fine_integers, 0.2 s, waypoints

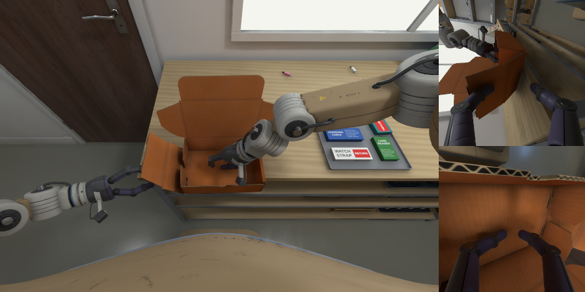R 350 3 843, 13 46 -88, -1 88 47, 19, tips 0 -17 144, 0 19 147. L 293 209 878, 37 -90 -24, -19 18 -96, 62, tips 0 40 146, 0 -38 146. Base. Head 0 58. Camera 83 2 1400, 52 0 -85, 0 -100 0
34995,275,84346,344,29217,7254,1877,0,-1658,14388,0,1879,14666,29323,20940,87847,-5765,22784,-18134,6218,0,4042,14638,0,-3836,14632,0,0,0,7,10187

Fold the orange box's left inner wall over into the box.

34896,94,83299,334,29247,7213,4493,0,-4289,14992,0,1869,14670,31780,17299,90090,-4502,22652,-18131,6530,0,4004,14611,0,-4073,14688,-7,-9,-1,10,10186
